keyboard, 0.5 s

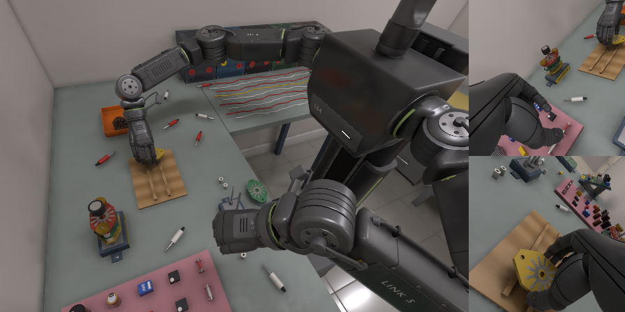R -212 570 513, -1 100 0, 41 0 -91, 48, tips 13 10 104, 18 70 105, 4 71 105, -11 68 102, -23 67 92. L 34 416 197, 0 97 25, 100 0 -1, 15, tips 12 -20 105, 12 -59 106, 5 -37 62, -9 -33 55, -18 -33 50. Base. Camera 619, 7 73 68, 100 -9 0

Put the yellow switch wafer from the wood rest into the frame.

R> d16 r46 s23 e11 x15 thumb 0 -1 0 middle 0 1 0 L> x1
